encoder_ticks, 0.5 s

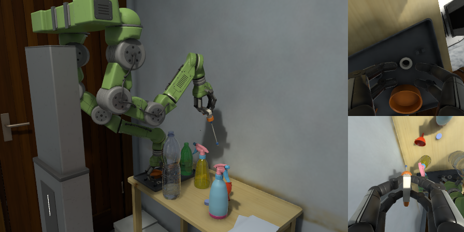R joints 7 -19 72 84 63 -148 -107, 519 -240 420, 41 0 -91, -87 32 -39, 9, tips 18 -10 146, 18 15 146, -18 13 145, -18 -12 145. L joints -34 -9 43 36 24 -85 28, 393 -11 15, -1 0 -100, -87 50 1, 34, tips 18 25 130, 18 -25 130, -18 -25 130, -18 25 130. Torso joints 839. Base. Camera -505 -1035 681, 69 69 -22, 71 -71 -1
2130,1832,2864,3004,2767,367,832,9,18,-10,146,18,15,146,-18,13,145,-18,-12,145,1664,1949,2542,2460,2326,1086,2371,34,18,25,130,18,-25,130,-18,-25,130,-18,25,130,839,0,0,2048

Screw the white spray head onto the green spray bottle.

2130,1831,2865,3004,2768,367,832,0,18,17,129,18,-23,122,-18,-22,123,-18,23,123,1664,1968,2514,2446,2314,1118,2359,33,18,25,130,18,-25,130,-18,-25,130,-18,25,130,839,0,0,2048
